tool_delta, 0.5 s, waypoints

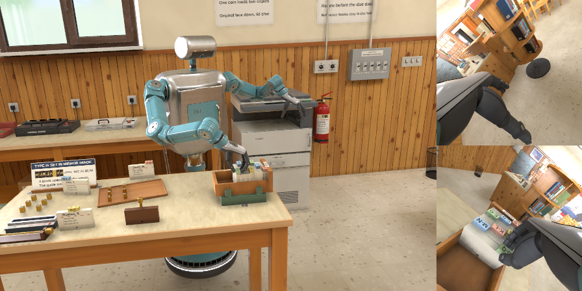R 56 490 1242, 4 99 10, 99 -5 11, 17, tips 15 30 124, 21 62 125, 4 62 125. L 410 412 1827, 0 100 0, -93 0 36, 96, tips 15 12 123, 21 -106 124, 4 -106 125. Base. Camera 631, -1 30 96, 100 5 0

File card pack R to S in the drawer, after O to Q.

R497461468499499514519t500491500i500510500m500510500 L500500500 B500500500
